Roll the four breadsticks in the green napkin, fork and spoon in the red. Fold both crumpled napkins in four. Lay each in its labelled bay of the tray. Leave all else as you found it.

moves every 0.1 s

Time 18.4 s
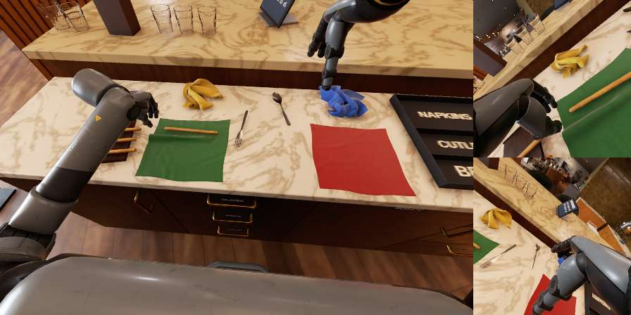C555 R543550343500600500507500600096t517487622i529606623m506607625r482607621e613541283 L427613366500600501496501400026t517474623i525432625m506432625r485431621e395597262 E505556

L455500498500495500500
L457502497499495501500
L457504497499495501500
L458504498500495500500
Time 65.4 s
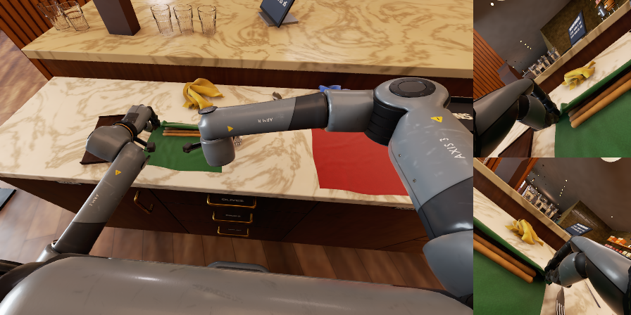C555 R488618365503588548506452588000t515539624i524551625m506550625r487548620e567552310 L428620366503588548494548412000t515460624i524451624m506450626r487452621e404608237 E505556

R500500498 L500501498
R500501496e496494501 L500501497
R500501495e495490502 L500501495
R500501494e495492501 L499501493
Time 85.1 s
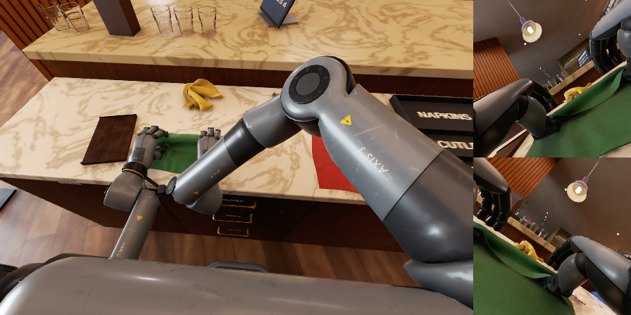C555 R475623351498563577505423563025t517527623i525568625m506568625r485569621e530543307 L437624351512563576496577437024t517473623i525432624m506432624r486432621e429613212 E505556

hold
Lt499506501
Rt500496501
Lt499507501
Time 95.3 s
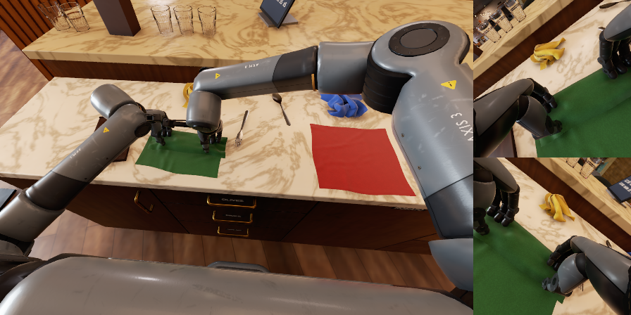C555 R475621350492599486507515599026t517525624i525568625m506567624r485569621e556535311 L437623355506599485493485401026t517475624i525432624m506432624r486432621e390592261 E505556

R500502509m500503502 L500501507m500498501
R500502508i500501500 L500501506m500498501
R501502509 L500501506
R501502509m500504501 L500501507
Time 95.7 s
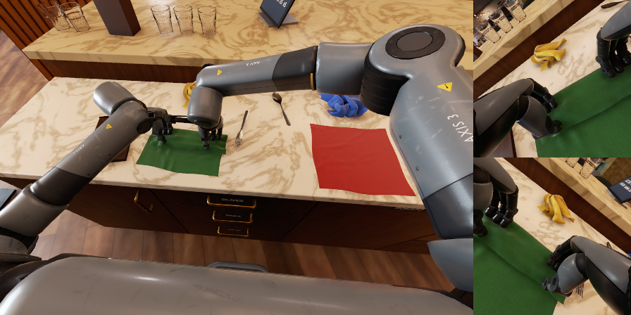C555 R475621353492599486507515599026t517525624i525567625m506567625r485569621e556536311 L438623357506599485493485401026t517475624i525432624m506432624r486432621e391592263 E505556

R501502509 L501501507
R501502509 L501501506m500497501
R501502509m500504501 L501500506
R501502508i500501500 L501500506
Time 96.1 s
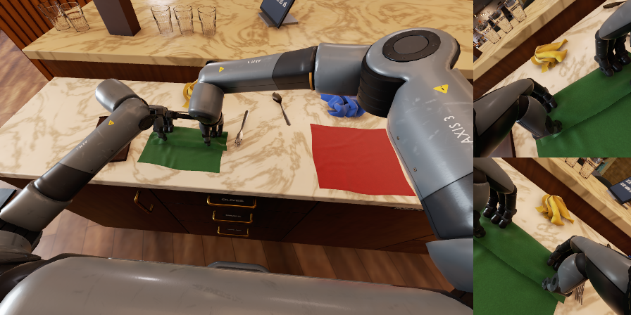C555 R476621357492599486507515599026t517525624i525568625m506567624r485569621e556537312 L438623360506599485493485401026t517475624i525432624m506432625r486432621e392592265 E505556

R501502508m500505502 L500501506
R500502507 L500501505
R500502505 L500501504
hold
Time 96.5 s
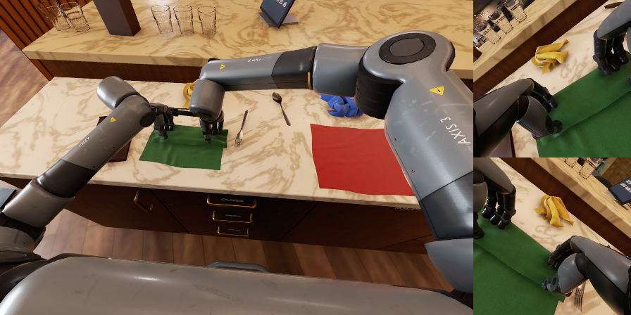C555 R476621359492599486507515599027t517525624i525568625m506568625r485569621e555537312 L438623362506599485493485401026t517475624i525432624m506432625r486432621e392592267 E505556

hold
Lm500498501
R501502501
Rm500505501
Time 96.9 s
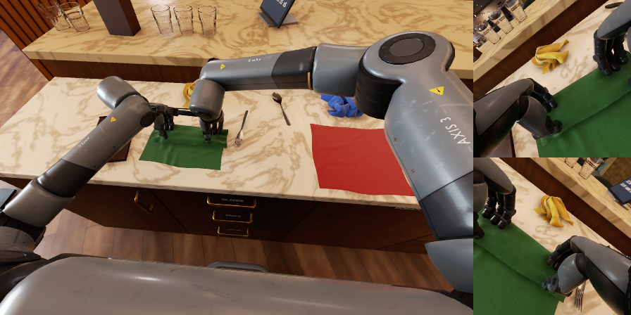C555 R476621359492599486507515599027t517525624i525568625m506568625r485569621e555537312 L438623362506599485493485401026t517475624i525432624m506432625r486432621e392592267 E505556

hold
hold
hold
hold
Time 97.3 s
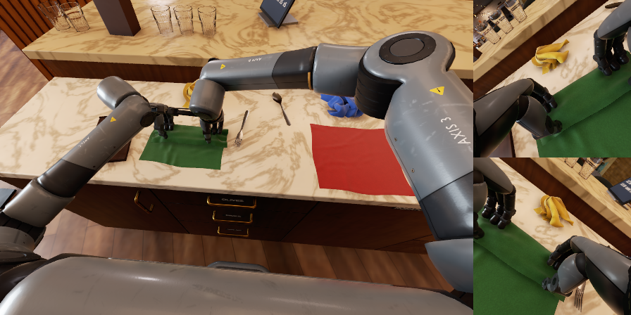C555 R476621359492599486507515599027t517525624i525568625m506569624r485569621e555537312 L438623362506599485493485401026t517475624i525432624m506432625r486432621e392592267 E505556

hold
Rm500504502 Lt500501500i500499501
R501498501t500499500i500502500m500506502r500502500 L501497501t500502500i500498500m500497500r500498500
R501494501 L501493500i500498500m500496500
R500491501 L500490500m500498500
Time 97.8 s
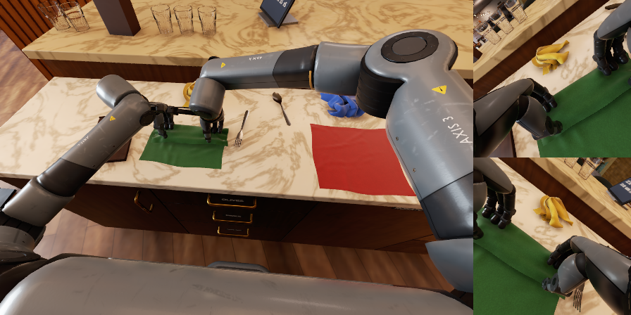C555 R476620359492599486507515599031t517524624i526570625m506573626r485570621e556537311 L438622362506599485493485401030t517476624i526431624m506429625r485430621e392591267 E505556

R500490499m500499499 L500489500m500501500
R501492496501500500500m500496498 L498492497501500500500
R501496492502500499500 L495497493502500501500
R502499487502500498500 L491499488503500502500
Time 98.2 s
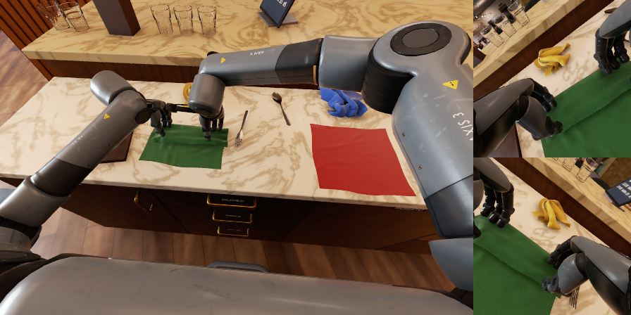C555 R476617357493599487507513599030t517524624i526570625m506571624r485571621e556534311 L437619360505599486493487401030t517476624i526430624m506430625r485430621e391590265 E505556

R503500482503500497500m500499500 L488499484504500502500
R504500478504499497500 L486500481504500502500
R505499476505499496500 L485500480505500503500
R505499477505500497500 L486500480505501503500
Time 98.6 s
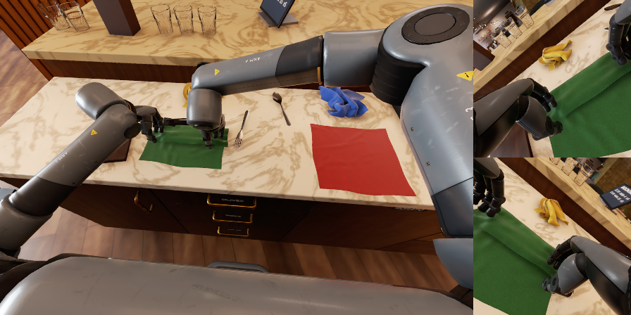C555 R478617349497600493507507600030t517524624i526570625m506570624r485571621e557530310 L431619353502600493494493400030t517476624i526430624m506430625r485430621e387590254 E505556

R504500478504500497500 L487500481504501502500
R504501480503500498500 L489501483504500501500
R504503482503500499500 L491504484503500500500
R504508484503500500500 L493509485503500500500
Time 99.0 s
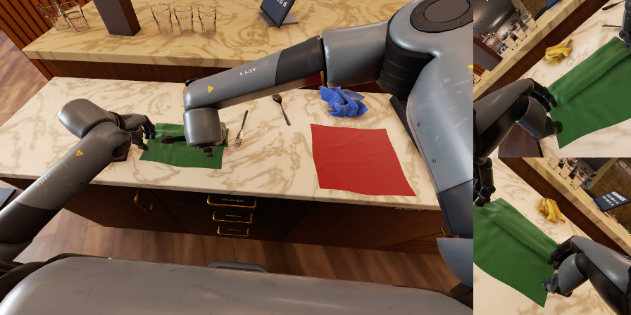C555 R480618341500600499507501600030t517524624i526570625m506570624r485571621e556526310 L426619346500600499493499400030t517476624i526430624m506430625r485430621e385589242 E505556

R503513485503500500500 L494513487
R502515490 L496515491502500500500
R501514495 L499514496
R501511498 L500512499e500500496
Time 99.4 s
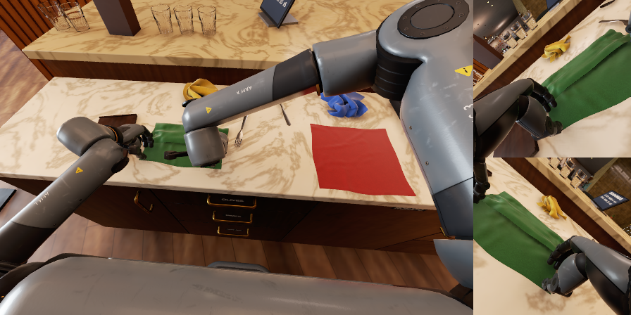C555 R481623336500600502507498600030t517524624i526570625m506570624r485571621e555528310 L424625342500600502493502400030t517476624i526430624m506430625r485430621e387590234 E505556

R501508500 L500508500
R500504500 L500504500
hold
R500502500t500499499
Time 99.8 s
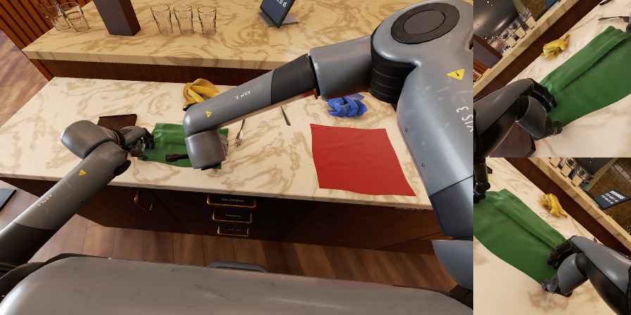C555 R481625336499600502507498600030t517524623i526570625m506570624r485571621e554529310 L424627342500600502493502400030t517476624i526430624m506430625r485430621e386590234 E505556

hold
Rt500503500i500497500m500497500r500498500 Lt500497500i500502500m500503500r500503500
Ri500495500m500495500r500496500 Lt500495500i500504500m500506500r500505500
Rr500496500 Li500504500r500505500
Rt500505500i500495500m500495500r500496500 Lt500495500i500504500m500506500r500505500
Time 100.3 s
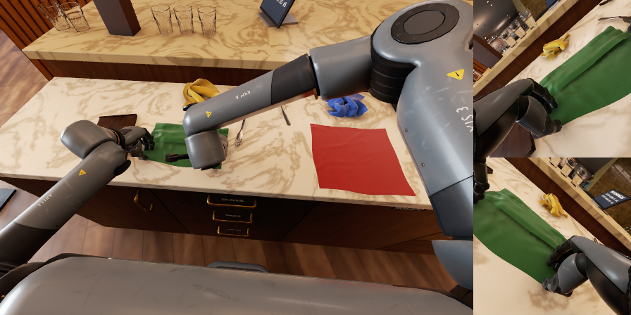C555 R481625336499600502507499600023t516526624i525566625m506566624r486567621e554529311 L424627342500600502493502400021t517473624i525434624m506435625r486434621e386590235 E505556

Rt500505500i500495500m500495500r500496500 Lt500495500i500504500m500506500r500505500
Rt500505500i500495500m500495500r500496500 Li500504500m500506500r500505500
Rt500505500i500495500m500495500r500496500 Lt500495500i500504500m500506500r500506500
Rt500505500i500495500m500495500r500496500 Lt500495500i500505500m500506500r501506500
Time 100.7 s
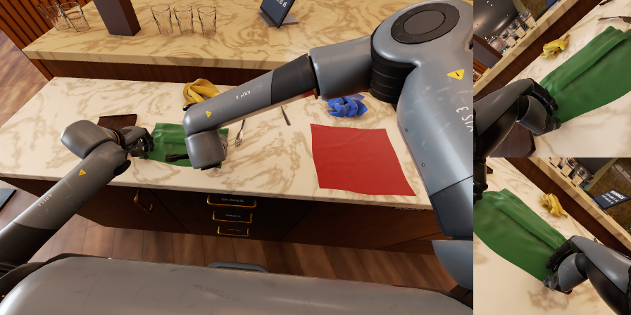C555 R481625336499600501507499600012t516531624i525560625m506559625r486562621e554529311 L424627342500600502493502400011t517468624i525438625m506443625r486441621e386590234 E505556

Rt500506500i500495500m500495500r500496500 Lt500495500i500505500m500506500r501506500
Rt500506500i499495500m500495500r500495500 Lt500494499i500505500m500506499r501506500
Rt500506500i499494500m500495500r500495500 Lt500494500i500505500m500506499r501506500
Rt501506500i499494500m500495500r500495500 Lt500495500i500505500m500506500r501506500
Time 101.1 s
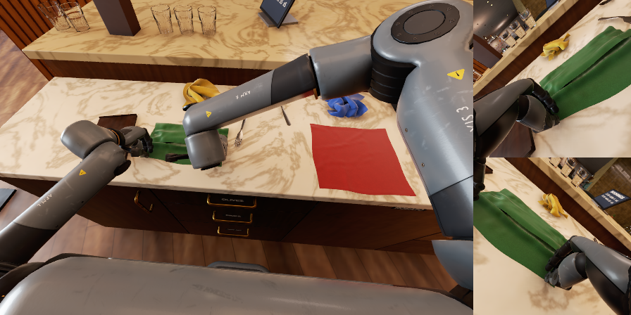C555 R481625336499600502507499600000t516537624i524554625m506553625r487556621e554529311 L424627342500600502493502400000t517462624i524444625m506450624r487448621e386590234 E505556

Rt501506500i499494499m500495500r500495500 Lt500496500i500505500r500505499
Rt500507500i500495499m500495500r500495500 Lt500494500i499505500m500502500
Rt500508499r500495500 Lt500493499i500506499
Rt501511496i499493497m500497498r500495500 Lt500493499i500504499
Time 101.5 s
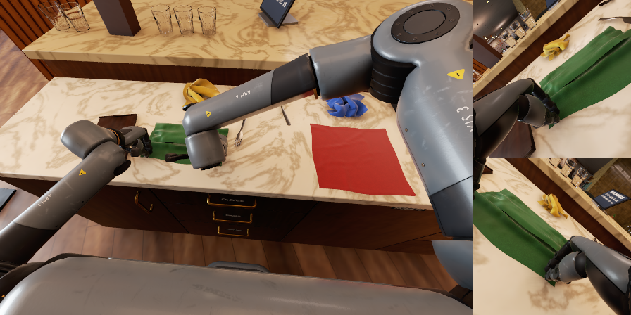C555 R481625336499600502507498600000t516541625i524551625m506549626r487550621e554529311 L424627342500600502493502400000t517460625i524449625m506451626r487452621e386590234 E505556

R501503501500500499500t502519492i499487495m500494497 Lt501489496i499507498m500504498
Rt503525489i499484493m500492496 Lt502481493i499511496m500506497
Lt503476490i499514494m500508496
Lm500507496
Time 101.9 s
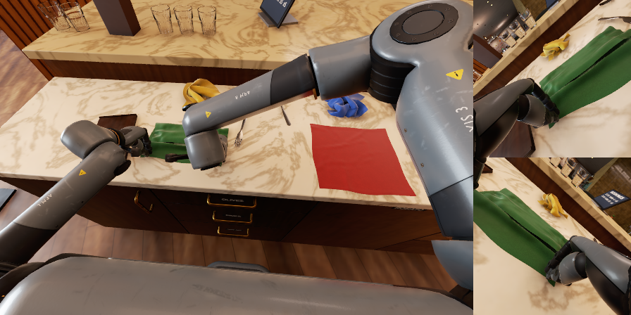C555 R481625336500600502507498600000t515542624i524550625m506548625r487548621e554529310 L424627342500600502493502400000t516458624i524450625m506452625r487452621e386590234 E505556

hold
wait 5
Rt504519492i499489495m500496497r500502500 Lt503482492i499511496m500504497r500498501
Rt502503498i500505501m500508501r499508500 Lt501498498i500497500m500492500r499488502
Rt502487500i501515501m500520501r498519502 Lt501515500i501484500m500484500r498479501
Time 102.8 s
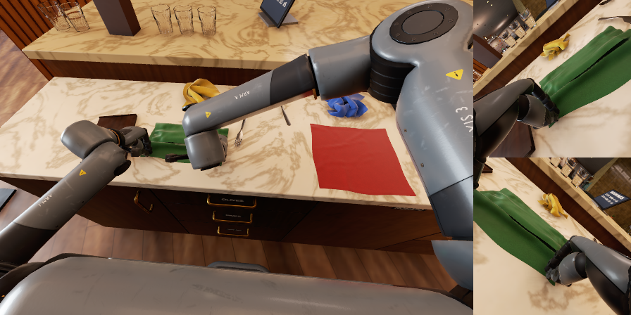C555 R481625336500600502507498600000t516542623i524552625m506552625r487552621e554529310 L424627342500600502493502400000t516458623i524448625m506448625r487446622e386590234 E505556

Rt501481501i502521500m500523501r498521501 Lt500522500i502480500m500475502r498478500
Rt501479500i502521499m500520499r499514500 Lt500521500i502481499m500483500
Ri502518498m500514498r499508499 Lt500512500i502484498m500490499r499493499
Rt500494499i501512498m500509498r500505499 Lt500506500i501494499m500495499
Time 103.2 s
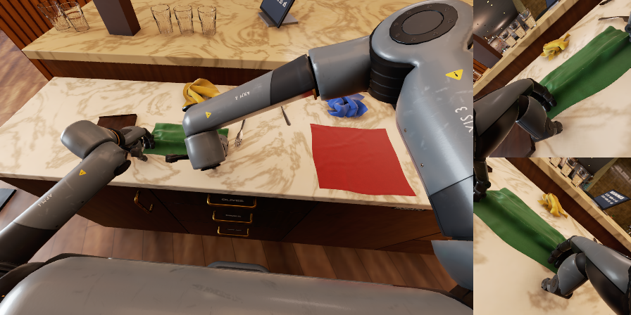C555 R481625336500600502507498600036t517523623i526575624m506576624r485571621e554529310 L424627342500600502493502400034t517477623i526426624m506428625r485427621e386590234 E505556

Rt499496500i500504500m500502500 Lt500504500i500499500m500498499
Ri500497501m500497501 Lt500504500
Rt499496501i499494502 Lm500501500
Rm500497501 Lt500504501
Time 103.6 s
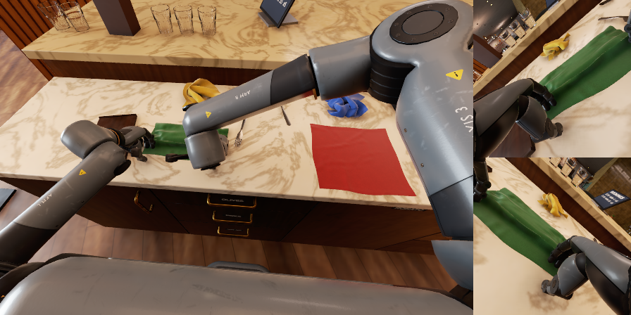C555 R481625336500600502507498600037t517521623i526575625m506574624r485574621e554529310 L424627342500600502493502400036t517479623i526427625m506427624r485427621e386590234 E505556

hold
hold
Ri500499499
Ri500499499
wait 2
R500502500499500500500 L500502500498500500500
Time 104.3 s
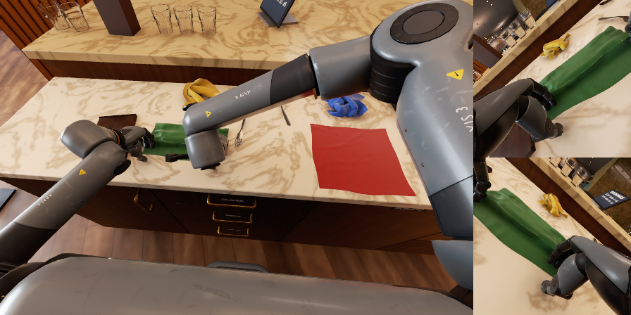C555 R481625336500600501507499600036t517521624i526572624m506573625r485574621e554529310 L424627342500600502493502400036t517480623i526427625m506427624r485427621e386590234 E505556

R500502500497500500500 L500502500497500500500
R500502500496500500500 L500501501496500501500
R500502500497500500500t500499500 L500501500496500501500
Rt500501500i500501501 Lt500499500
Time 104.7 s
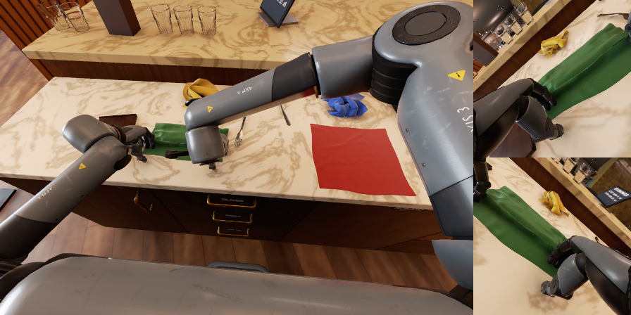C555 R481625336500600498507502600038t516519624i526572624m506573624r485574621e555530310 L424627342499600497493497400039t517482624i526426625m506427624r485427621e385589237 E505556

Lt500498500
Li500501500
Rt500501500
R500503500498499500500t500504500i500497500m500497500r500497500 Lt500496500i500503500m500502500r500503500
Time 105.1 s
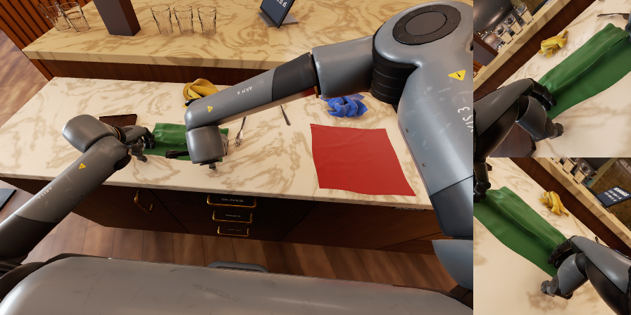C555 R481625337500600498507502600037t516520624i526573625m506573625r485574621e555530311 L424627342499600497493497400037t517480624i526427625m506427624r485427621e385589238 E505556

Rt500506500i499494500m500495500r500495500 Lt500494500i500505500m500505500r500505500
R500503499499500500500t500506500m500495500
R500503499t500505500i499494500m500495500r500495500 Lt500495500i500505500m500505500r500505500
Rt500505500i499494500m500495500r500495500 Lt500495500i500505500m500505500r500505500
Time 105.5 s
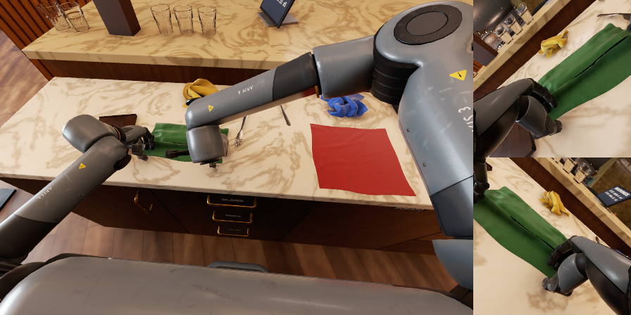C555 R481625337500600497507503600025t517526624i525567625m506568625r486568621e555530310 L424627342500600497493497400026t517474624i526431625m506432624r486432621e385589238 E505556

Rt500505500i499494500m500495500r500495500 Lt500495500m500505500r500505500
Rt500505500i499494500m500495500r500495500 Lt500495500i500505500m500505500r500505500
Rt500505500i499494500m500495500r500495500 Lt500495500i500504500m500505500r500505500
Rt500505500i499494500m500495500r500495500 Lt500495500i500505500m500505500r500505500
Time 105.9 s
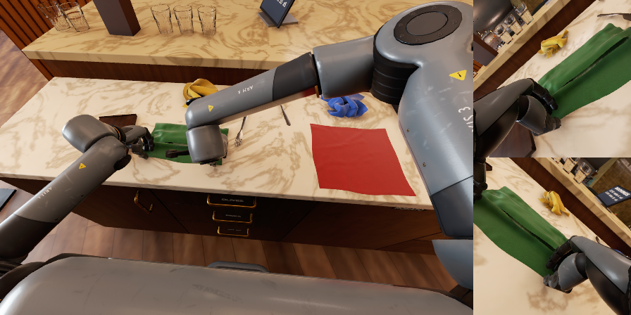C555 R481625337500600497507503600011t517533624i525559625m506561625r486561621e555530310 L424627342500600497493497400013t517468624i525437625m506439625r486439621e385589238 E505556

Rt500505500i499494500m500495500r500495500 Lt500495500i500505500m500505500r500505500
Rt500505500i499493500m500495500r500495500 Lt500495500i500505500m500505500r500505500
Rt500506500i499493500m500495500r500495500 Lt500495500i500505500m500505500r500505500
Rt500506500i499493499m500495500r500495500 Lt500494500i500505500m500505500r500505500
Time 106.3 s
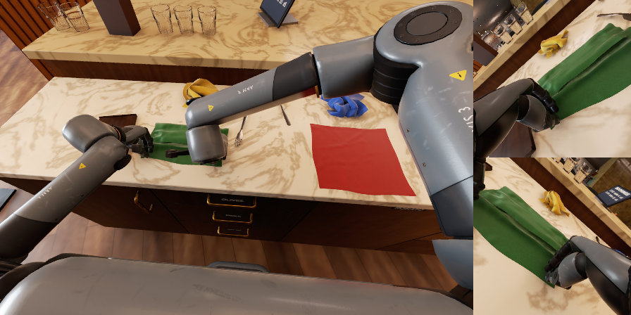C555 R481625337500600497507503600000t517538624i524553626m506555625r487556621e555530310 L424627342500600497493497400002t517463624i524442625m506445625r487444621e385589238 E505556

Rt500506500m500494500r500495500 Lt500494500i500505500m500505500r500505500
Rt500507500m500495500r500495500 Lt500494500i500505500m500505500r500505500
Rm500499500r500495500 Lt500494499i500505500m500505500r500505500
Rt501512496i499492497m500497499 Li499506499
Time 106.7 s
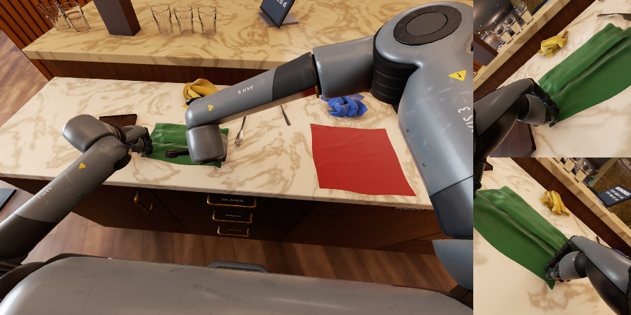C555 R481625336500600497507503600000t516542625i524552625m506551625r487549621e555530311 L424627342500600497493496400000t517458625i524447625m506450625r487451621e385589238 E505556

Rt503520492i499486495m500495497 Lt500492498i500504499m500502499
Rt503525489i499484493m500493496 Lt502484495i499508497m500504498
Lt503477491i499512494m500506496
Lt503475490i499513494m500507496
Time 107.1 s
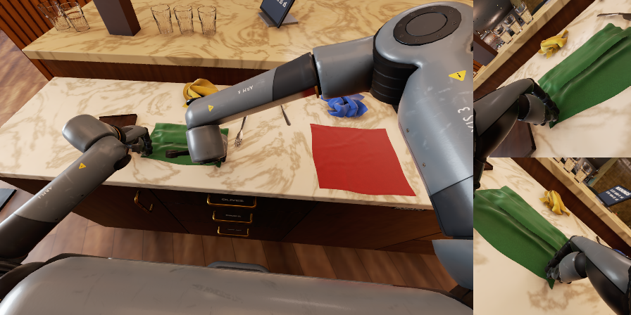C555 R481625336500600497507503600000t515544624i524551625m506550624r487548621e555530311 L424627342499600496493496400000t516456624i524448625m506451625r487452621e385589238 E505556

hold
hold
R500499500 L499499501
R500496501 L500496501501500500500
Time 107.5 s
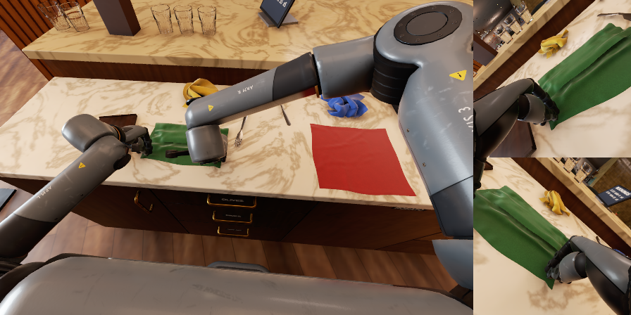C555 R481625336500600497507503600000t515544624i524551625m506550625r487548621e555530310 L424626342500600496493496400000t516455624i524448625m506450625r487452621e385589238 E505556

R500493501501500500500m500493497 L500493501
R500492500 L500492500501500500500
R500495500501500500500t504522491
hold
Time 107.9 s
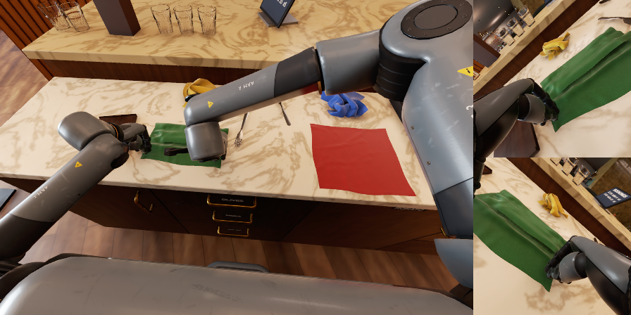C555 R481622336500600498507502600000t515544624i524551625m506551625r487548621e556528310 L424624342500600498493498400000t516455624i524448625m506450625r487452621e385589237 E505556

Rt502498500i500500499m500501500r500503500 Lt501503500i500501500m500499500r500496500
hold
Rr500503500 Li500502499
Rt501504498i500497499m500499499
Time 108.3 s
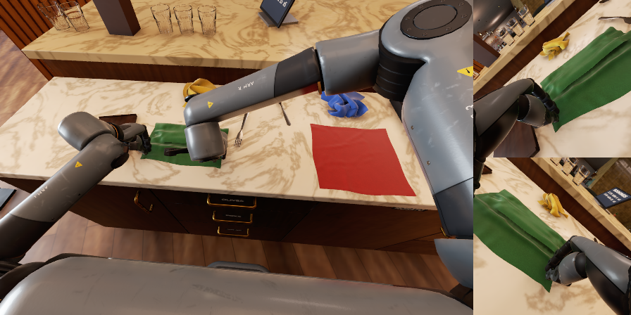C555 R481622336500600498507502600000t516542624i524553625m506551625r487551621e556528310 L424624342500600498493498400000t516459624i524448625m506450625r487449621e385589237 E505556

hold
Rt501502500i500499500m500501500r500502500 Li500501500m500498500r500499500
Rt500492501i501508501m500508501r499509501 L501499501t500508500i501492501m500489501r499491501
R501500501t500482500i501516501m500516501r498517501 L501499502501500499500t500518500i501485501m500484501r498483501
R501499502t501481500i502524501m500524501r498519500 L500499503t501522500i502476501m500477501r498481500
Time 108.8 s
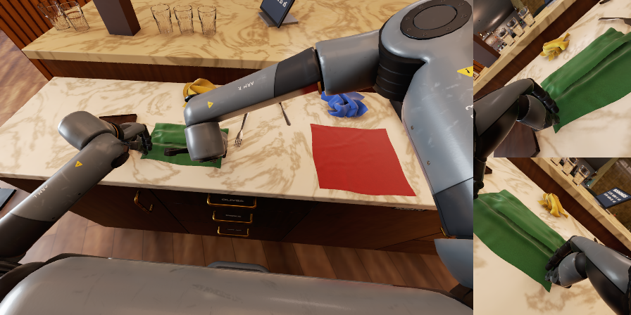C555 R481622337500600498507502600007t516535624i525559626m506558625r486560622e556528310 L425624342500600498493498400008t517465624i525441626m506440626r486440622e385589238 E505556

R500499503t500482499i502517499m500517499r499513499 L500499503t500517499i502484499m500484499
R500498503501500500500m500510499r499509499 L501499504i501491498r499491499
R500499503r500505500 L501499504m500497499
R501499503 L500498504r500497500
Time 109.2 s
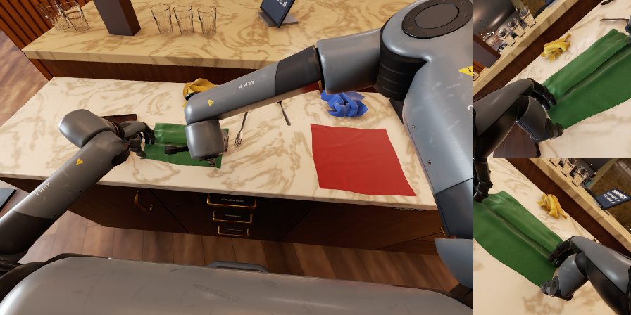C555 R481622338500600499507501600041t516518623i526576625m506576625r485575621e556528310 L425624344500600498493498400040t517482623i526425624m506424625r485425621e385589239 E505556

R501499503 L500498504501500500500
R500499503r500501500 L501499504r500499500
R500499503501500500500 L501500503
R500499502 L500499502
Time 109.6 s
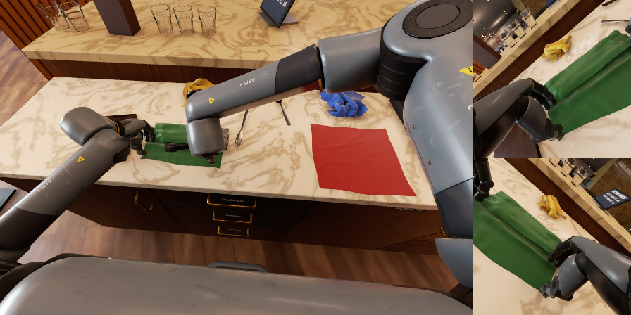C555 R481621339500600499507501600042t516518623i526576625m506576625r485576621e556528310 L425623346500600499493499400041t517482623i526424624m506424625r485424621e385589241 E505556

L500499502
hold
hold
R500501500t501501500i500499500m500498500r500498500 L500501499t500499501m500502500r500502500
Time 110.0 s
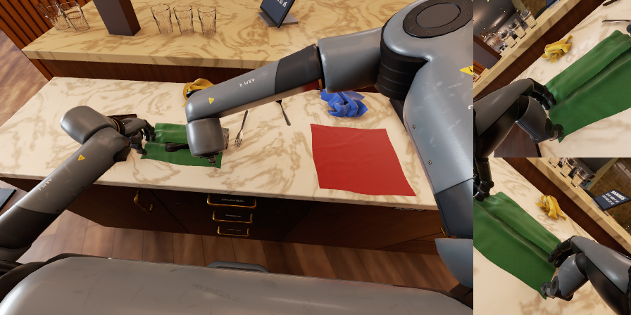C555 R481621340500600500507500600042t516518623i526576625m506576625r485576621e556528310 L425623346500600499493499400041t517482623i526424624m506424625r485424621e385589241 E505556

R500502500t501502500m500499500r500496500 L500502499t500498500m500501499r500503500
R500504500t501509499i500495499m500498499r500497500 L500503500t501492499i500504500m500503499r500503500
R500505501t500500501i500499500m500499500 L500505500t500498500i500503500m500502500
R500506501t500507500i500496500m500497500 L500506499t500494499m500502500
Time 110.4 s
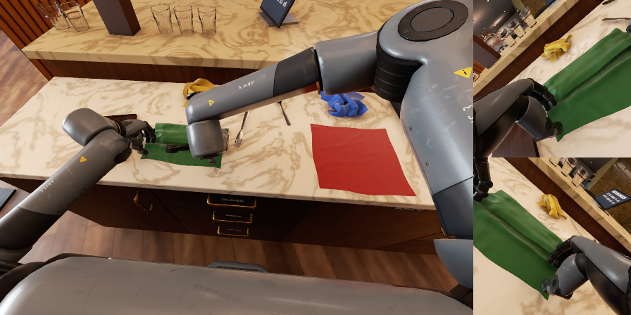C555 R481623340500600500507500600035t517522623i526573624m506574624r485573621e555529310 L425624346500600499493499400034t517477623i526427624m506427624r485427621e386590241 E505556

R501506501t500498501i500500501m500499501 L500506499t500502500
R501506500t500505499i500498500m500499500r500495500 L500506499
R500505500t500497500i500501500r500499500 L500506499t500503501
R500504501t500498500r500501500 L500504499
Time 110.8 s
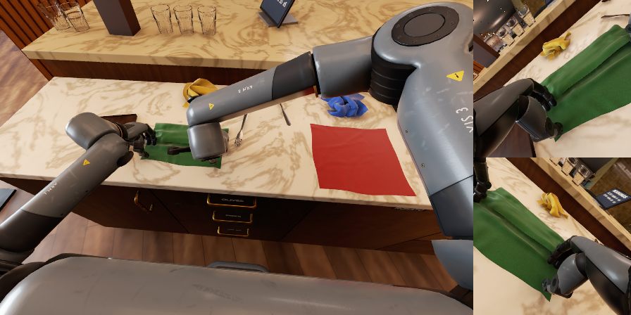C555 R481625340500600500507500600033t517523623i526572624m506572624r485571621e555530310 L425627346500600500493500400035t517479623i526427624m506428624r485427621e386590240 E505556

R500504500499500500500i500501500 L500503499i500499500m500499500r500502500
Rt500498500 Lt500496499i500502500m500501500r500505500
Rt500497500 Lt501495499i500503500m500502500r500505500
Lt501496499i500502500
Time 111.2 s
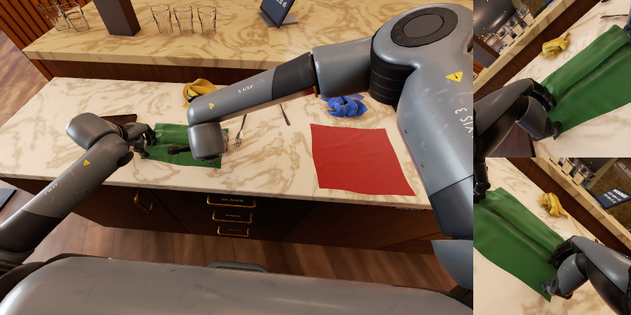C555 R481625341500600500507500600035t517521623i526572624m506572624r485573621e555530311 L425627346500600499493500400030t517475623i526429624m506429624r485432621e386590240 E505556

Rm500500501 Lt500498500m500501500r500502500
Ri500501501 Lr500502500
Rr500499500 Lt500501500
Rt500504500i500496500m500495500r501494500 Lt501494499i500504500m500502500
Rt500505500i500495500 Lt501485496i499510498m500505499
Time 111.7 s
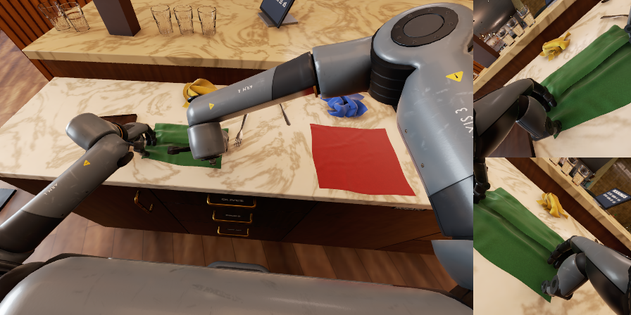C555 R481625341500600500507500600034t517521623i526571625m506571625r485571621e555530311 L425627346500600500493500400027t517473622i526429624m506430624r486434621e386590240 E505556

Ri500495500m500495500r501494500 Lt502475492i499515496m500508498
Rt500504500i500495500m500495500r501494500 Lt502479493i499514496m500508498r500502500
Rt500504500i500495500m500495500r501494500 Li499509498m500506499r500504500
Ri500495500m500495500r501494500 Lt501492497i499507498m500505499r500505500
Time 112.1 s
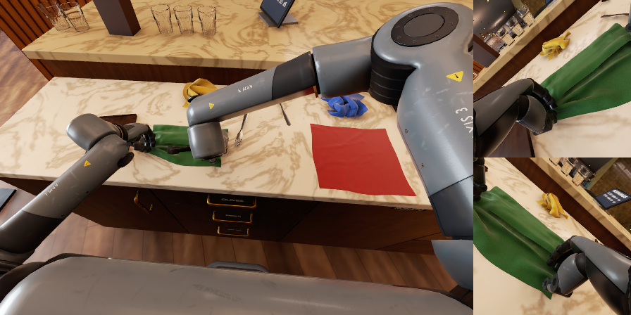C555 R481625341500600500507500600023t517526623i525566625m506565624r486563621e555530311 L425628345500600500493500400000t518454618i525440622m506439622r486436621e386591240 E505556

Rt500504500i500495500m500495500r501494500 Lt501491497i499509498m500504500r500504500
R501504499t500504500i500495500m500495500r501494500 Lt502490496m500504499r500504500
Rt500504500i500495500m500495500r501494499 Lt502489496i499510497m500503500r500503500
Rt500504500i500495500m500495500r501494499 Lt502488495i499511496m500504499r500503500
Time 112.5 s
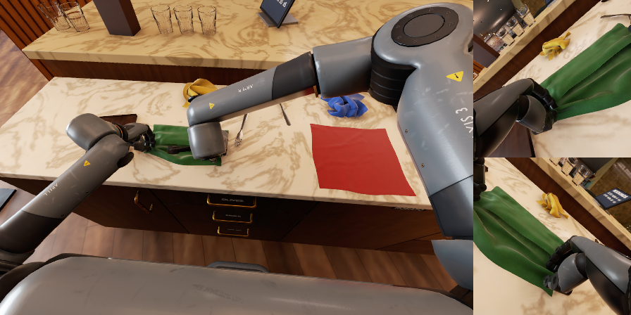C555 R481625341500600500507500600013t517530623i525561625m506559625r487556621e555530311 L425627346500600500493500400000t518454618i525441623m506442622r486441621e386591240 E505556

Rt500504500i500495500m500495500r501494500 Li499512496
Rt500505500i499495500m500495500 Lt502487494m500504499r500502500
Rt500505500i499495500m500495500r500495500 Li499513496r500502500
Rt500505500i499495500m500495500 Lm500504499
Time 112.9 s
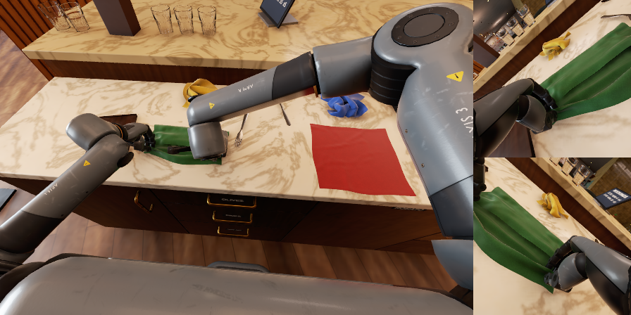C555 R481625341500600500507500600002t517535624i524555625m506553625r487550621e555530311 L425627346500600500493500400000t518454619i525441623m506443622r487443621e386590240 E505556

Rt500505500i499494500m500495500 Lt502486494m500505499r500502500
Rt500505500i499494499m500496500 Lt502485494i499513496
Rt500506500 Li499514495
Rt500508498i499494498m500497499 Lt502484493m500505498r500501500
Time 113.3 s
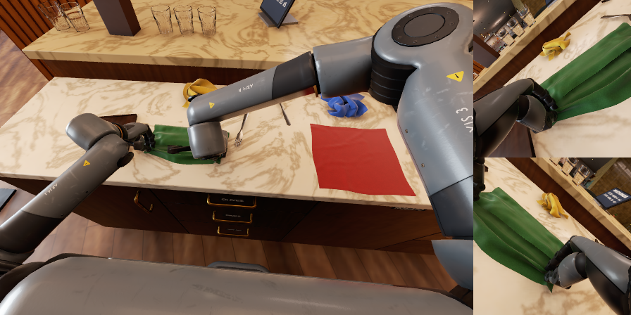C555 R481625341500600500507500600000t517537625i524552625m506549625r487547621e555530311 L425627346500600500493500400000t518454620i525442624m506444623r487445621e386590240 E505556

R501505499t502520493i499487495m500493497 Lt502483492i499515494m500506497r500502500
Rt503530487i498481492m500490495
Rt504532485i498479490m500490494
hold
Ri498480491
Rm500490495
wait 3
